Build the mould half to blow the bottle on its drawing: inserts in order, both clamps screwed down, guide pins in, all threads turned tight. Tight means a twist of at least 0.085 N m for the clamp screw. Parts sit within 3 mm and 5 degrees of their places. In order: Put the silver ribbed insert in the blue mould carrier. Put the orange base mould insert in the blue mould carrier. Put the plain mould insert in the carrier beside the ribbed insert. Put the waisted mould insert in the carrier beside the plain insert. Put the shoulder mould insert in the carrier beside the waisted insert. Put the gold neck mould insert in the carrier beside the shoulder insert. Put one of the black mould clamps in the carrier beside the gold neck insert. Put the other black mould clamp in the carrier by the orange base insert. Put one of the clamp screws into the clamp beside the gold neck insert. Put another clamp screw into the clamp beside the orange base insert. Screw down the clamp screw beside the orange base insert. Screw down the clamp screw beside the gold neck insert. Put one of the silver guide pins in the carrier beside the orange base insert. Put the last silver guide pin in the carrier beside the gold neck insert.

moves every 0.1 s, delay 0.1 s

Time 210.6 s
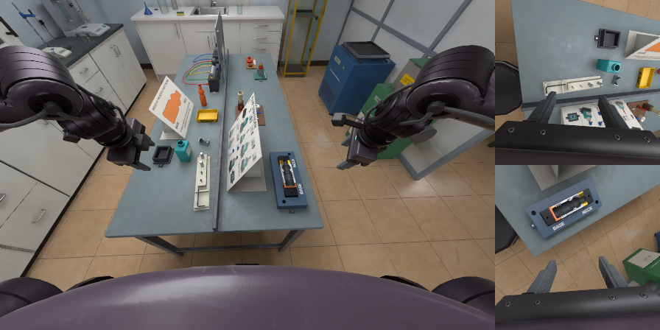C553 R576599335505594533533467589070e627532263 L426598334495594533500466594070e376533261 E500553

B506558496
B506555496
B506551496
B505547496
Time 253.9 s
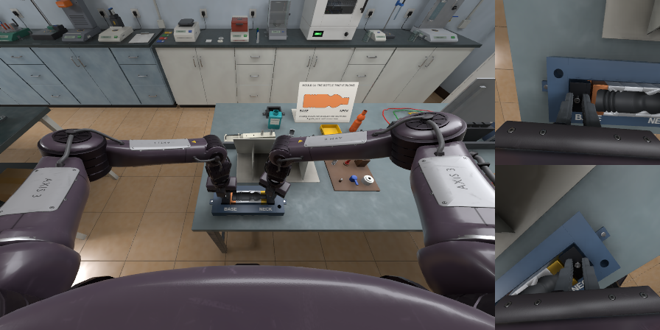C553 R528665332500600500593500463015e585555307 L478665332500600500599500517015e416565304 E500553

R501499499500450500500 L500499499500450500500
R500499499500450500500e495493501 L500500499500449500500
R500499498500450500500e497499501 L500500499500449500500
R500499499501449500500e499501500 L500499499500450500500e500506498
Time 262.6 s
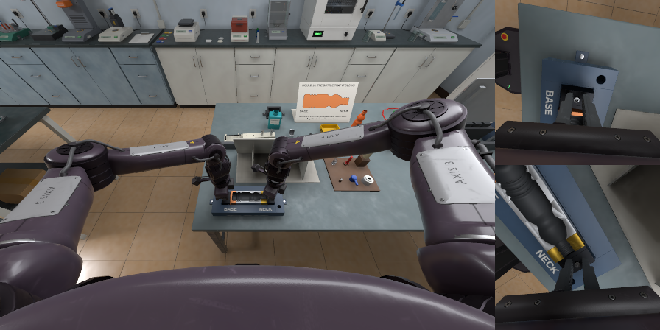C553 R528665332500600500529500596015e582551308 L477665332500600500474500597015e415570302 E500553

R500499499500450500500e499501500 L501499499500450500500e502500501
R500499500500450500500 L500499499500449500500e501499501
R500500499500450500500 L500499499500449500500e501502500
R500499499500453500500 L500499499500453500500e501498501
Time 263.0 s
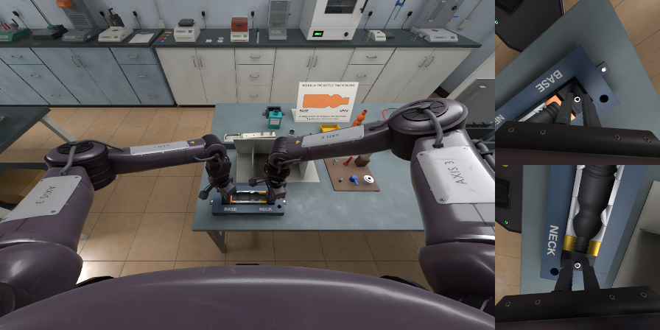C553 R528665332500600500453500588015e580548309 L477665332500600500414500550015e415570302 E500553

R500499498500471500500 L500500499500471500500
R500499499500491500500 L500499499
hold
hold
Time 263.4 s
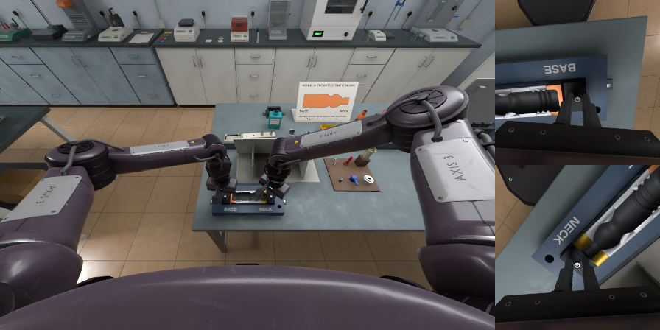C553 R528665332500600500425500566015e579546309 L478665332500600500401500517015e415570303 E500553

R500499499500500500485 L500499499501500500485
hold
hold
hold
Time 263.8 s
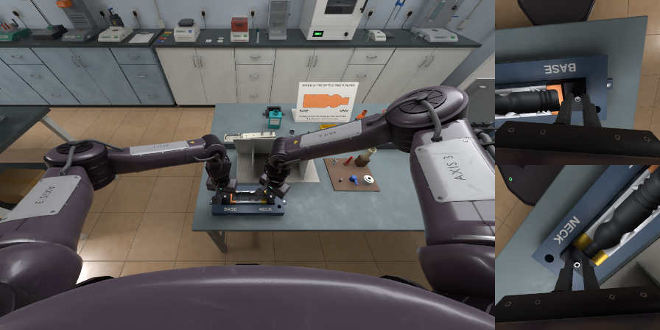C553 R528665332500600500425500566010e579546309 L478665332500600501401500517013e415570302 E500553

L500500499
hold
R500500499500504500500 L500500499500504500500
R500500499500522500500 L500500499500522500500
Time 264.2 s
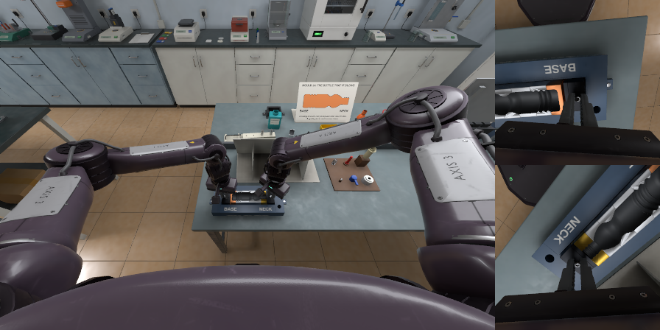C553 R528665332500600500426500567009e579546309 L477665332500600501402500518009e415570303 E500553

R500500499500541500500 L500500499500541500500
R500500499500549500500 L500500499500549500500e504488505
R500500499500550500500 L500500499500550500500
R500500499501550500500 L500500499500550501500
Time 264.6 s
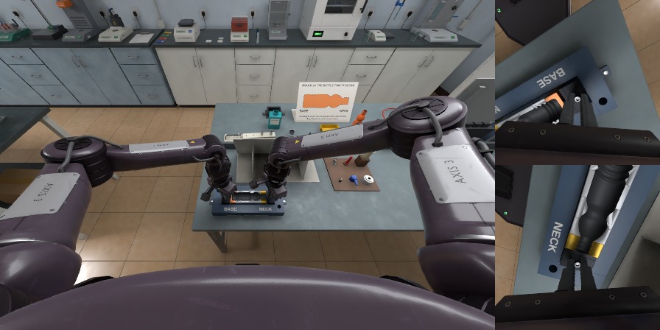C553 R528665332500600500478500598009e583552308 L477665332501600501430500572009e416565304 E500553

R500500499501550500500 L499500499500550501500e508488506
R500500499500550501500 L499500499500550501500
R500500500500551501500 L499500500500550500500
R500500500500551500500 L499500500500551500500
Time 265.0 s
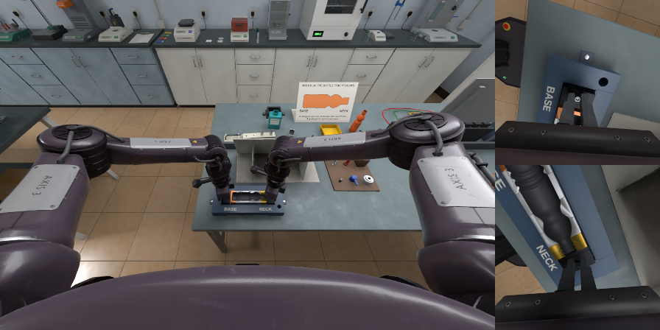C553 R528665332500600500553500585009e587559306 L478665332500600500500500600009e418560306 E500553

R500500500500550500500 L499500500501551501500e509487505
R500500500500550500500 L499500500501550501500
R500500500500550500500 L499500500501550500500e510485505
R500500500500550500500 L499500501501550500500
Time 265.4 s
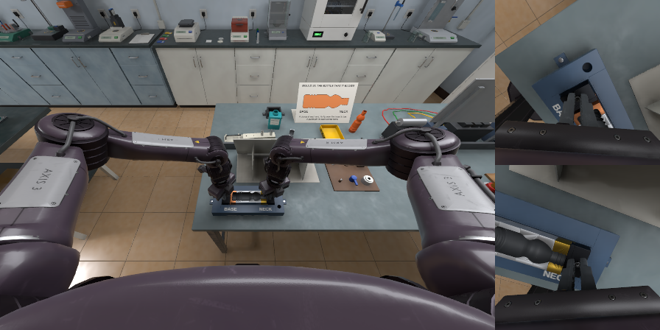C553 R528666332500600500597500522009e589565305 L478665332500600500571500570009e421554308 E500553

R500500500500551500500 L500500501500550500500
R500500500500551500500 L500500501501550501500e506496502
R500500500500550500500 L500500501501551500500e501501500
R500500500500550500500e499508498 L500500501500550500500e501501500
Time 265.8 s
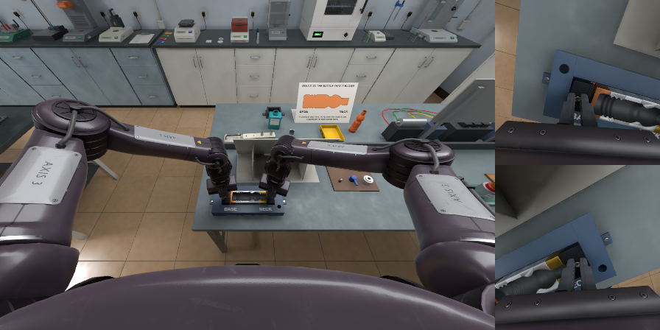C553 R528665332500600500585500447009e590570303 L477665332500600500600500500009e423550309 E500553

R500500500500551500500e498500501 L500500501501550500500e501503500
R500500500500550500500 L500500501501551500500e502501501
R500500500500550499500e498500501 L501500501501550500500e501501500
R501500500500551499500e497499502 L501500501500550500500e500503500
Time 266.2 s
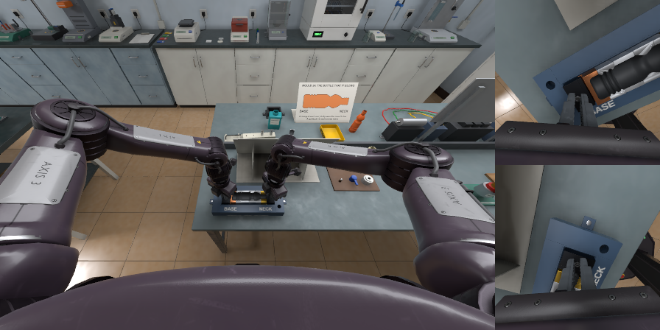C553 R528666332500600500523500403009e590571302 L477665332500600500570500429009e423551309 E500553

R501500500500550500500e498501501 L501500501500551500500e502501501
R501500499500550500500e499499501 L501500501501551500500e501502500
R500500499500551500500 L501500500501550500500
R500500499500550500500e498499501 L501500500500550500500
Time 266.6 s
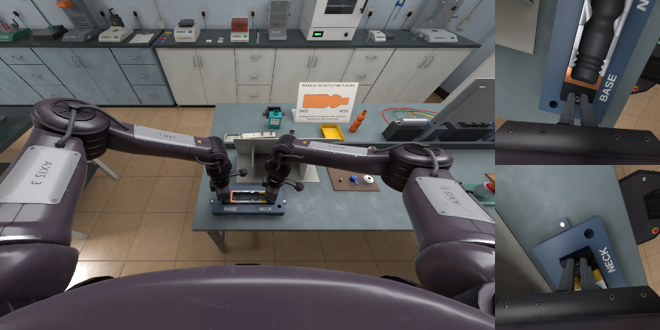C553 R528665332500600500447500415009e590571302 L477665332500600500500500400009e423549309 E500553

R500500499500550500500 L501500500500550500500
R500500499500550500500e499502500 L501500500500550500500
R500500499500547500500e498498502 L501500500500547500500
R500500499500529500500 L501500499500529500500
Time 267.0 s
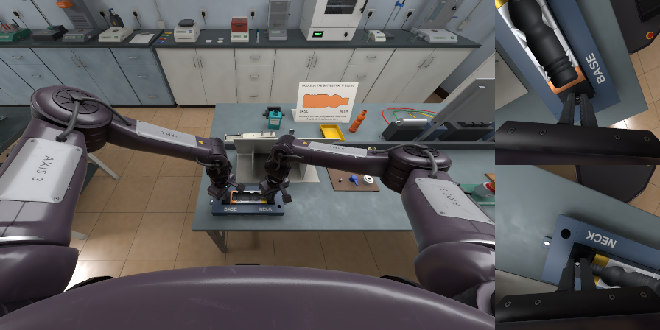C553 R528665332500600500403500476009e590571302 L477665332500600500430500429009e428543310 E500553

hold
L501500499501501500500
hold
hold
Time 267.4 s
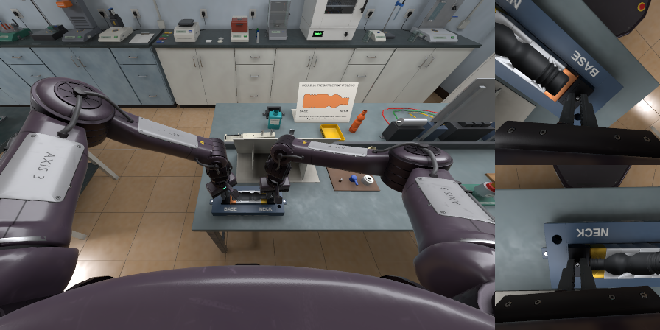C553 R528665332500600500400500493009e590571302 L477665332500600501419500441009e429543310 E500553

R500500499500500500510 L501500499500500500510
R500500499500500500506 L501500499500500500506
hold
hold
R500499499
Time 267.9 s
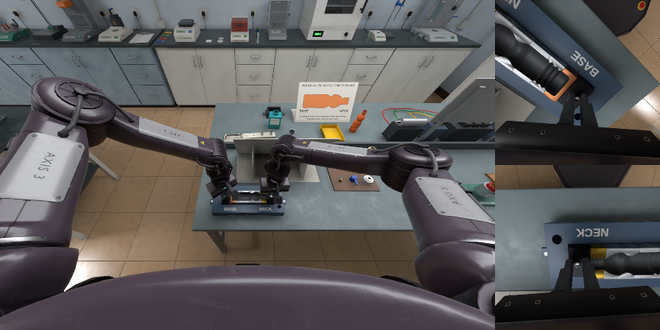C553 R528665332500600500400500493015e590571302 L477665332500600501419500442014e429543310 E500553

hold
R500499499500496500500 L499499499500496499500
R500499499500478500500 L499499499500478499500
R500499499501459500500 L500499499500459500500
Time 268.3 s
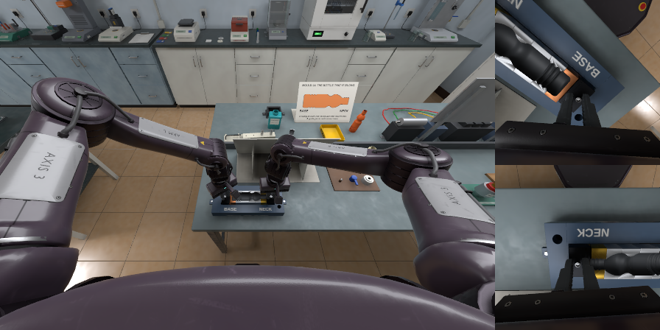C553 R528665332500600500401500485015e590570302 L477665332500600501423501436015e427544310 E500553

R499499499501451500500e496486506 L500499499500451500500
R500499499500450500500 L500499499500449500500
R500499499500450500500 L499500499500449500500
R500499499500450500500 L500500499500450500500
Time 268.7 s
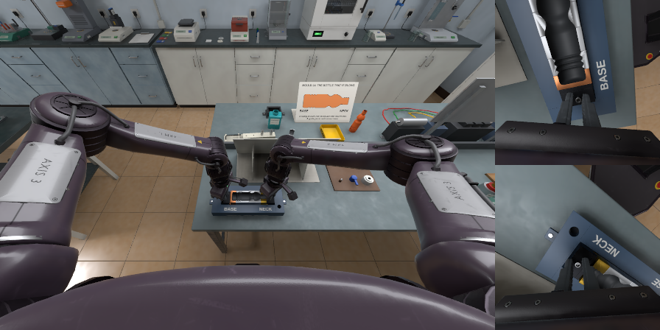C553 R528665332500600500437500422015e589565304 L478665332500600500488500401015e423551308 E500553

R500499499500449500500 L500499499501450500500
R500499499500450500500e492486506 L500499499501450500500
R500499499500450500500 L500500498500450499500
R500499499501450500500 L500500499500450499500
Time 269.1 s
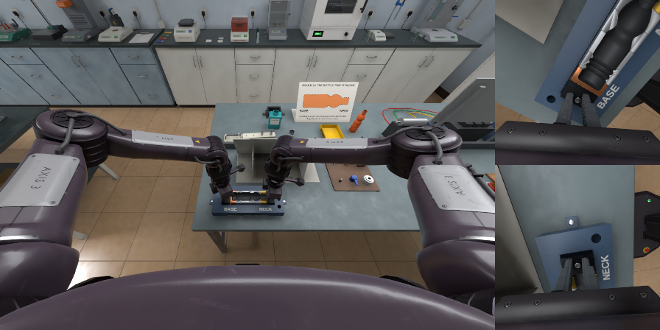C553 R528665332500600500510500401015e587559306 L477665332500600501561501421015e419557307 E500553

R500499499501449500500 L499499499500449500500
R500499499500449500500e491486505 L500499499500449500500
R500499499500450500500 L501500499500450500500e500511498
R500499499500450500500 L500499499500450500500
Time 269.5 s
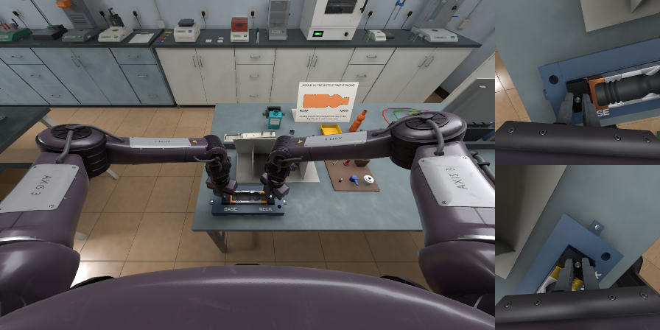C553 R528665332500600500578500437015e584552308 L477664332500600500599500488015e417563305 E500553

R500499499500450500500e494494502 L500498499500450500500
R500499499501450500500 L500500498500449500500
R500499499501449500500e498501501 L500500499500449500500
R500499499500449500500e499504501 L500500499500450500500
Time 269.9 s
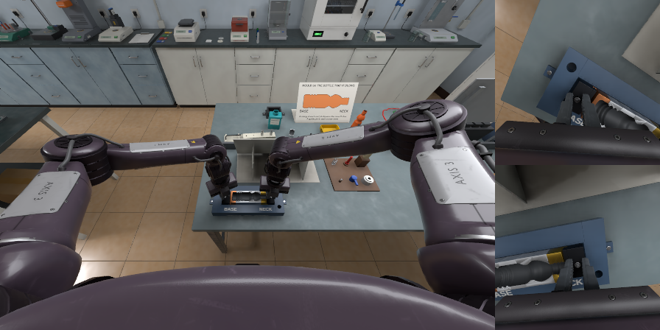C553 R528665332500600500599500510015e582550308 L478665332500600500579500561015e415569303 E500553

R501500499500450500500e500503500 L500499499500450500500e501507498
R501499500500450500500e500502500 L500499499500450500500e503500501
R500499499500450500500e497499501 L500499499501450500500
R500499499500449500500e497499501 L500499499500449500500e502500501
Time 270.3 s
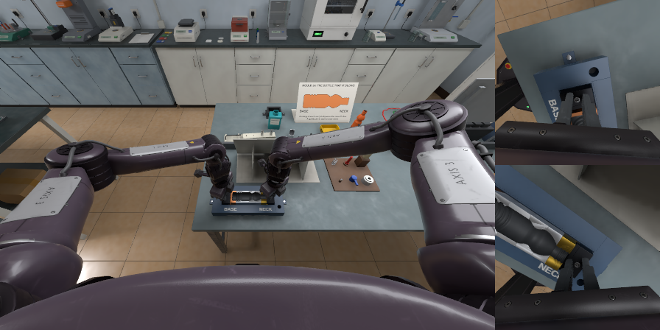C553 R528665332500600500563500577015e582550308 L477665332500600500513500599015e415571302 E500553

R500499499500449500500e497499501 L500499499500449500500
R500500498500450500500e499502500 L501499499500450500500e502500501
R500499498500450500500 L500499498500450499500e502497502
R500499499500450500500 L500499499500450500500e502497502
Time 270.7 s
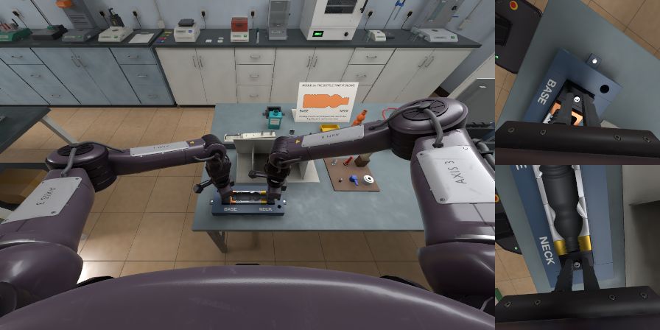C553 R528665331500600500490500600015e582549309 L478665332500600500439500580015e415570302 E500553

R500499499500449500500 L500499499500449500500e502500501
R500499499500453500500 L500499499500453500500
R500499499500471500500 L500499499500471500500
L500500499
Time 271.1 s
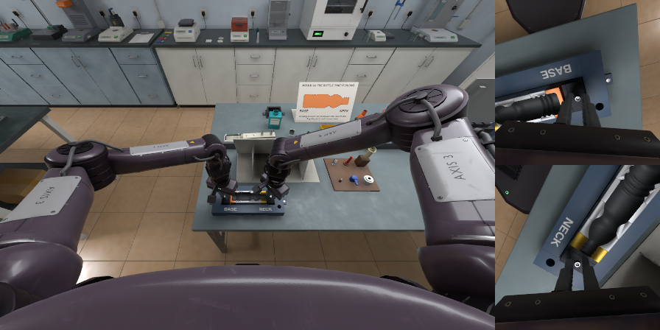C553 R528665332500600500427500569015e578544310 L478665332500600500402500520015e415571302 E500553

R500499499500499500500
L500499499500500500500
hold
R500500499500500500485 L500499499500500500485
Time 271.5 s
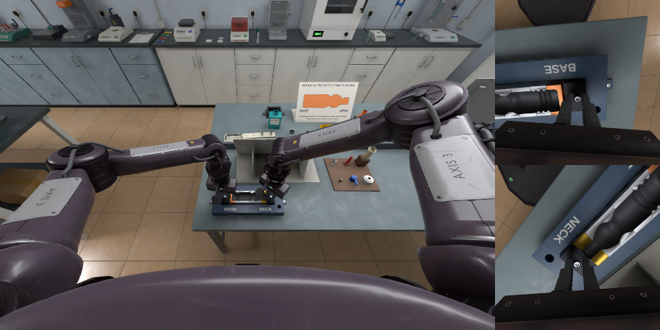C553 R528665332500600500425500566015e577544310 L477665332500600500401500517015e415571302 E500553

hold
hold
hold
R500499499
hold
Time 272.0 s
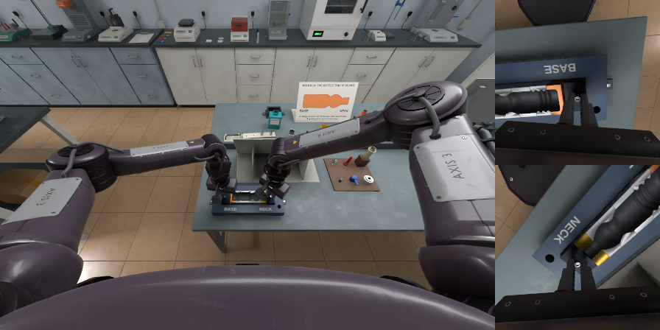C553 R528665332500600500425500566008e577544310 L477665332500600500401500517009e415571302 E500553

R500499499501504500500 L500499499501504500500
R500499499501522500500 L500499499501522500500
R500499499500541501500 L500499499500540500500e504490505
R500499499500548501500 L500499499500548500500
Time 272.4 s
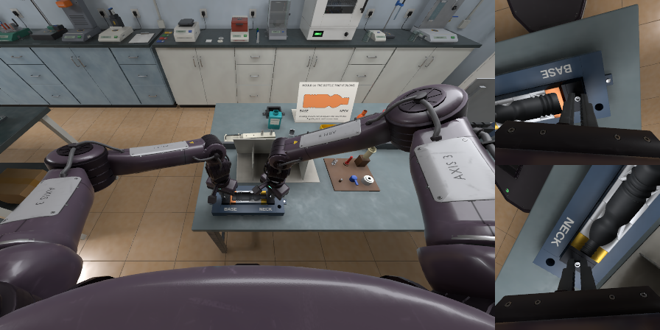C553 R528665332500600500451500587008e580547309 L478665332500600500412500548009e415569303 E500553

R500499499500549500500 L500499499500550500500
R500499499500550500500 L500499499500550501500
R500499499500550500500 L499499499500550501500e507488506
R500499500501550500500 L499499499501550500500
